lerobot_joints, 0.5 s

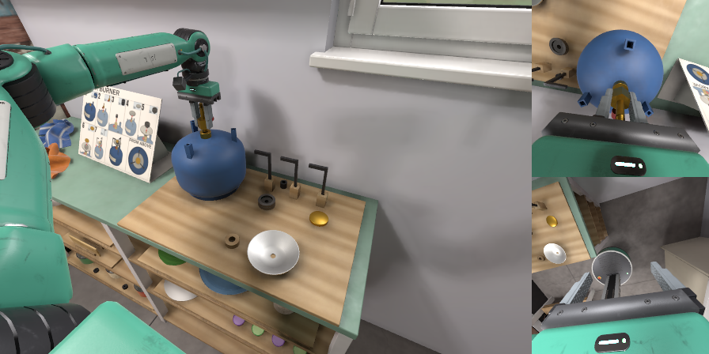R joints 145 41 -114 101 -49 97 -125, 488 -208 435, 0 0 -100, 0 -100 0, 110. L joints 122 58 -122 73 -73 91 17, 639 533 244, -1 0 -100, -11 99 0, 29. Torso joints 570. Base. Head 29 38. Camera 131 42 574, 69 38 -62, 48 -88 0
{"right_j1.pos": 144.7, "right_j2.pos": 40.8, "right_j3.pos": -113.6, "right_j4.pos": 101.1, "right_j5.pos": -48.6, "right_j6.pos": 97.5, "right_j7.pos": -125.5, "right_grip.pos": 100, "left_j1.pos": 122.2, "left_j2.pos": 57.6, "left_j3.pos": -122.4, "left_j4.pos": 72.6, "left_j5.pos": -73.1, "left_j6.pos": 91.2, "left_j7.pos": 16.7, "left_grip.pos": 27, "t1.pos": 570.2, "forward.pos": 0.0, "left.pos": 0.0, "turn_left.pos": 0.0, "pan.pos": 28.7, "tilt.pos": 38.0}

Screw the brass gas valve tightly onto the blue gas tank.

{"right_j1.pos": 144.7, "right_j2.pos": 40.7, "right_j3.pos": -113.6, "right_j4.pos": 101.1, "right_j5.pos": -48.6, "right_j6.pos": 97.5, "right_j7.pos": -125.5, "right_grip.pos": 100, "left_j1.pos": 121.4, "left_j2.pos": 58.1, "left_j3.pos": -122.4, "left_j4.pos": 73.1, "left_j5.pos": -73.4, "left_j6.pos": 90.2, "left_j7.pos": 16.9, "left_grip.pos": 0, "t1.pos": 570.3, "forward.pos": -0.1, "left.pos": -0.1, "turn_left.pos": 0.0, "pan.pos": 28.7, "tilt.pos": 38.0}
